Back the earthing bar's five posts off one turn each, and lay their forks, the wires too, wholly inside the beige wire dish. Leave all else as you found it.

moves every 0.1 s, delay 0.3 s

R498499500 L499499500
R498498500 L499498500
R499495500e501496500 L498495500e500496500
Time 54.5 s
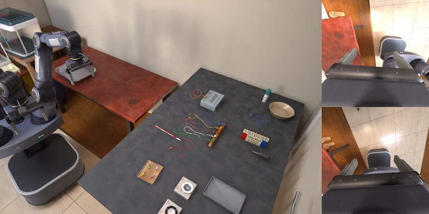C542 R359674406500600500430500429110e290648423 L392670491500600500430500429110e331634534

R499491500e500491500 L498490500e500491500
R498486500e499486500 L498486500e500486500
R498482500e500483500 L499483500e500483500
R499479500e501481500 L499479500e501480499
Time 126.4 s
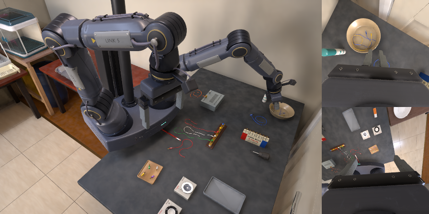C542 R502604353500600500424500435110e434562388 L662700470542591499483507402018e578597456

L448500482502507508500
L447500482502507507500
L447500482502507507500e478486490
L447500483501507508500e478488489
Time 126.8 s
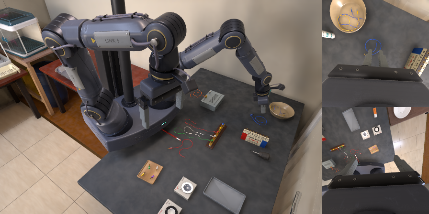C542 R502604353500600500424500435110e434562388 L640700462532595498472507404018e569587454

L448500483501507508500e478489490
L448500483502507507500e478489490
L448500483502507507500
L448500482502507507500
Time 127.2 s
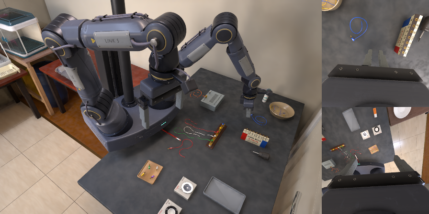C542 R502604353500600500424500435110e434563388 L614701453520598497460505409018e556578450

L449501483502507507500
L450502484502506508500
L453505485502506508500
L466515489501505505500
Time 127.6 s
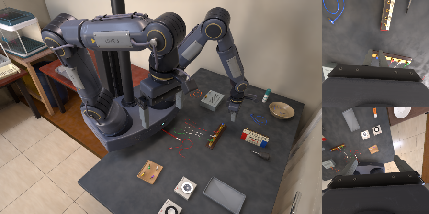C542 R502604353500600500424500435110e434562388 L595701446511599498451504413018e549574447

L478526493500503503500
L489530497
L497528500
L499520501
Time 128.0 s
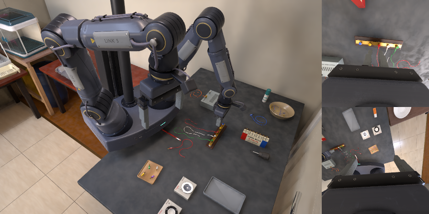C542 R502604353500600500424500435110e434562388 L576704439501600500443501418018e543574442

L499513501
hold
hold
hold
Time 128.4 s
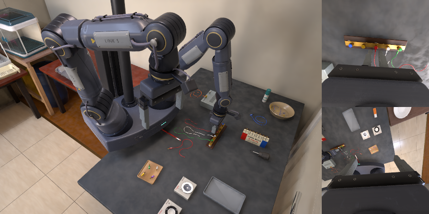C542 R502604353500600500424500435110e434562388 L573716438500600500443500418018e554581439

L499500500
L499500500500500500482
hold
hold
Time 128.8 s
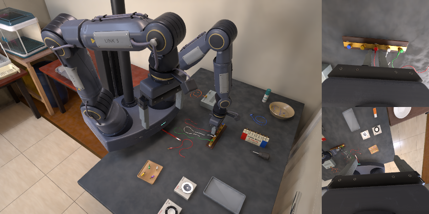C542 R502604353500600500424500435110e434562388 L573717438500600500443500418018e555582439

hold
hold
hold
L499499501
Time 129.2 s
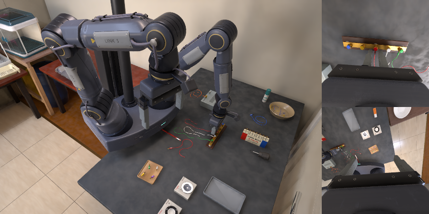C542 R502604353500600500424500435110e434562388 L573718438500600500443500418018e555583439

L496500503
L493499505
L491494506
L492486506
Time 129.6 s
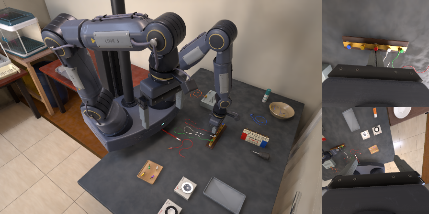C542 R502604353500600500424500435110e434562388 L573718438500600500443500418002e555583439

L493473505
L494461505e456473507
L495452504
L497449502
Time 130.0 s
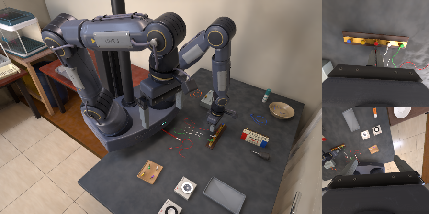C542 R502604353500600500424500435110e434562388 L570715440500600500442500418002e553580442

L497448502
L498448502
L498446502e455486529
L498446503e457491526
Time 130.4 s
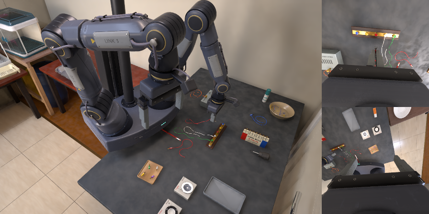C542 R502604353500600500424500435110e434562388 L568695442500600499442499418002e532567448

L499449503
L501451503
L506455504
L512461506
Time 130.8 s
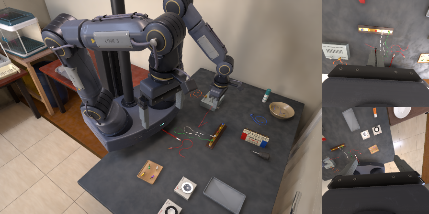C542 R502604353500600500424500435110e434563388 L567670443500600499442499418002e509560464

L519467508500498498500
L525472509500497496500
L531480510499495495500
L538486512498494494500
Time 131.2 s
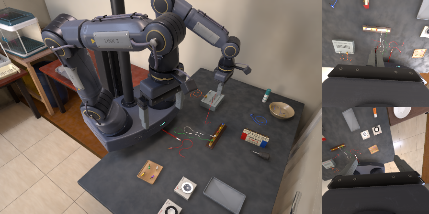C542 R502604353500600500424500435110e434563388 L570653444500600499443500418002e503560467

L545491514498494493500
L547496515499494493500
L549499515499493493500
L552499515498493493500
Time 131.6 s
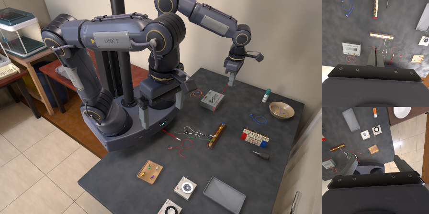C542 R502604353500600500424500435110e434563388 L583644448507600498449502414002e508560467

L552499515498494492500
L553499516498494492500
L552500515498493493500
L551500514498493493500
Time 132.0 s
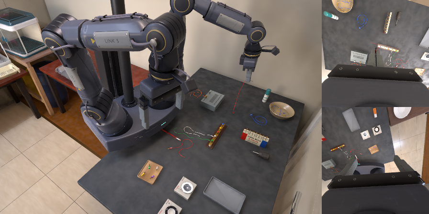C542 R502604353500600500424500435110e434563388 L605643455516599497457505410002e522560470

L551500515499494492500
L552499515499494492500e535517481
L552499515498494493500e537520483
L551500514498494493500e538523488
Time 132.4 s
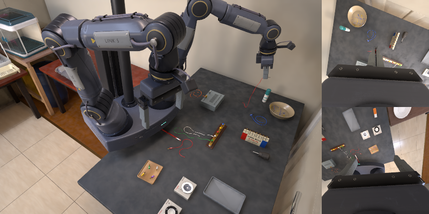C542 R502604353500600500424500435110e434563388 L631643462527596497468506405002e541566465

L551500515498494493500
L550500514498494493500
L548500513498494493500
L544500512499495493500
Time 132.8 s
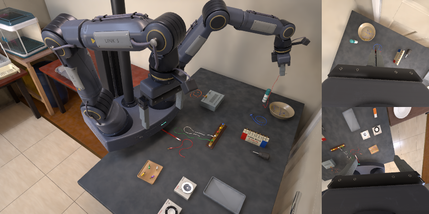C542 R502604353500600500424500435110e434562388 L651643469536593498477507403002e554573460

L537500511499496494500
L531500509499496495500
L526500507499496496500
L519500504499498497500
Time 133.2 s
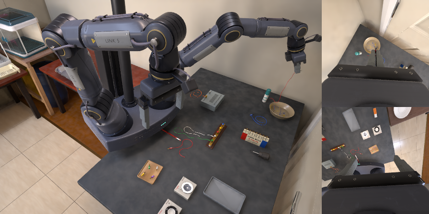C542 R502604353500600500424500435110e434563388 L672643475544590500486507401002e569585461

L512500503499499498500
L506499502
L502499501500499499500
hold
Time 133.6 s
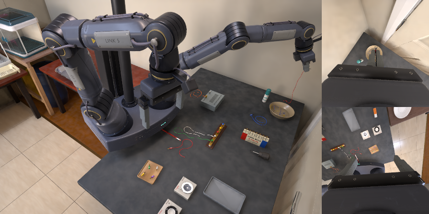C542 R502604353500600500424500435110e434563388 L684644479549587501492506401002e578594464

hold
hold
hold
hold
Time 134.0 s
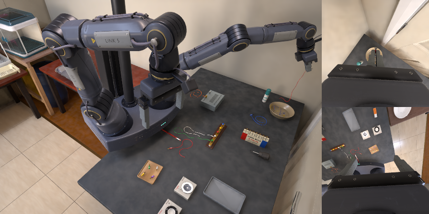C542 R502604353500600500424500435110e434563388 L686644479550587501493506400002e579596465

hold
hold
hold
hold
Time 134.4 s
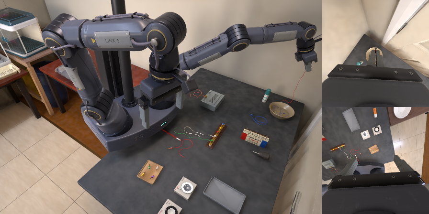C542 R502604353500600500424500435110e434563388 L686644479550587501493506400002e579596465

hold
hold
hold
hold
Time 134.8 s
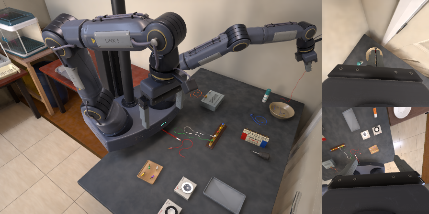C542 R502604353500600500424500435110e434563388 L686644479550587501493506400002e579596465

hold
hold
L499501500
L500517503
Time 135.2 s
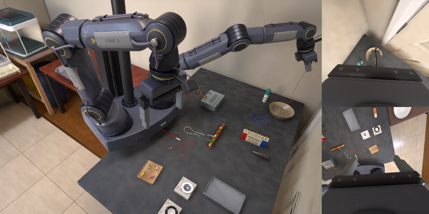C542 R502604353500600500424500435110e434563388 L686644479550587501493506400002e579596465

L501534506
L501542508e507511496
L501542508e508513496
L500543505
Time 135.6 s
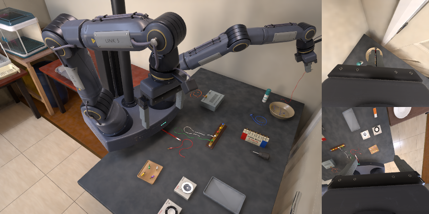C542 R502604353500600500424500435110e434563388 L687647479550587502493506400002e580596464

L498543500
L498543497
L500542496
L503542498
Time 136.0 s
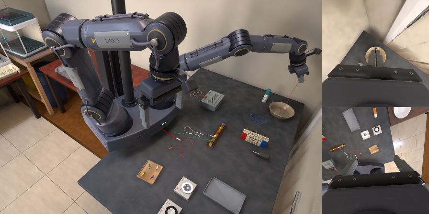C542 R502604353500600500424500435110e434562388 L688666482550587501493506400002e583601463

L504543499
L502542501
L498541500
L491540499e505518495
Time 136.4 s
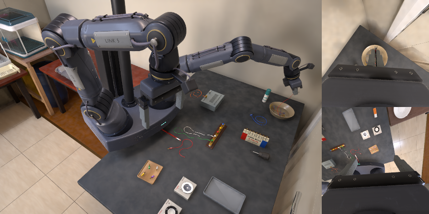C542 R502604353500600500424500435110e434562388 L688685481550587502493506400002e587609462

L484538498e502510495
L481533497e501505497
L483527497
L487519497
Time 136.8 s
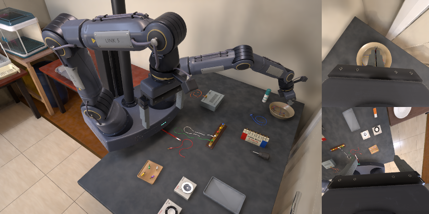C542 R502604353500600500424500435110e434562388 L688704481550587501493506400002e590619462

L492510499
L495504500
hold
hold
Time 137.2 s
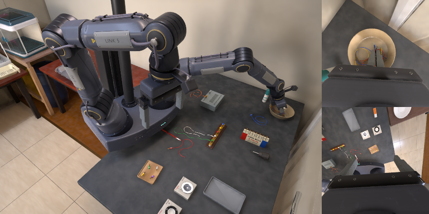C542 R502604353500600500424500435110e434563388 L681717480550586502493506400002e591620462

hold
L499499500500500500516
hold
hold
hold
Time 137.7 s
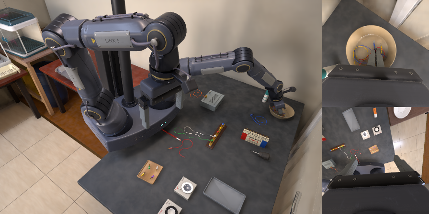C542 R502604353500600500424500435110e434563388 L681718480550587502493506400002e591620462

L499498500
hold
L499487500
L498466500
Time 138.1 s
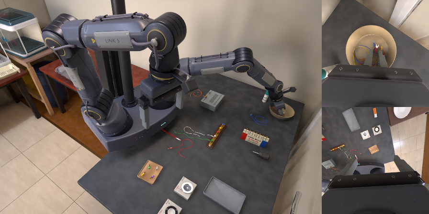C542 R502604353500600500424500435110e434563388 L681719480550587502493506400018e591620462

L493455498500501500500
L485463495500502502500
L475475490501503503500
L463486485502505505500
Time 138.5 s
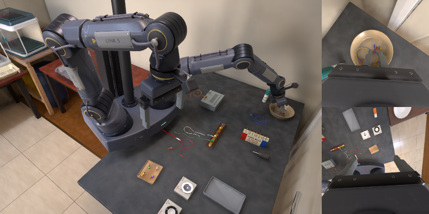C542 R502604353500600500424500435110e434563388 L680707479550587501492506400018e588612461

L455494481502506506500
L452498480502506507500e480475488
L450500479501506507500e480477487
L449501480501506507500
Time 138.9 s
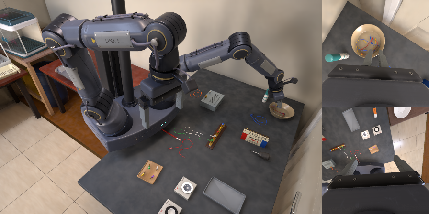C542 R502604353500600500424500435110e434563388 L668700474545589500487507401018e582602459

L449501480502507507500
L450500480502507507500
L451500480502506506500
L450500479502506507500
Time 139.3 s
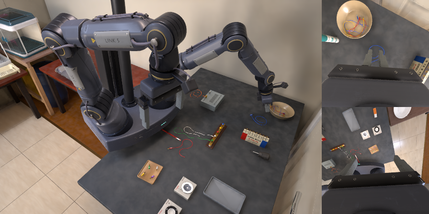C542 R502604353500600500424500435110e434562388 L646700465536593498477507403018e573591455

L450500480502506507500
L451500480501507507500
L451500481501506507500e477490488
L451500481502506507500
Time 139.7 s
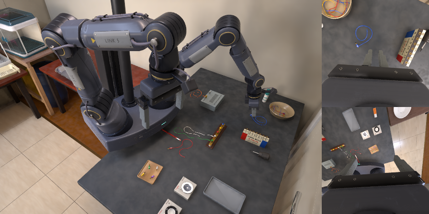C542 R502604353500600500424500435110e434562388 L625700455527596498466507406018e563583451

L451500480502506506500
L450500480502507506500
L451499481501507507500
L450499480501506507500
